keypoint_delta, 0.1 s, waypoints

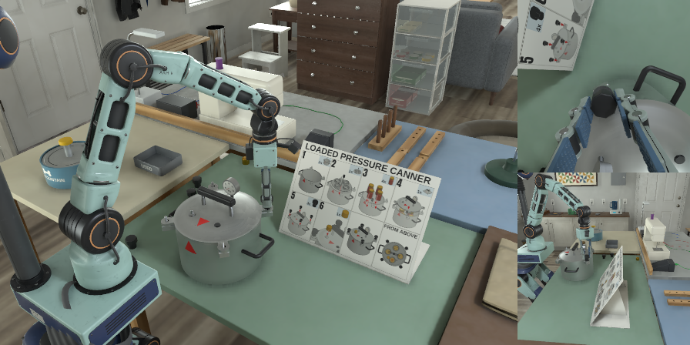R -5 736 1054, 0 100 0, 1 0 -100, 34. Base. Camera 1692, -2 53 85, 100 4 0

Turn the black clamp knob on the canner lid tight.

R500500502513500489487500512 B500500500
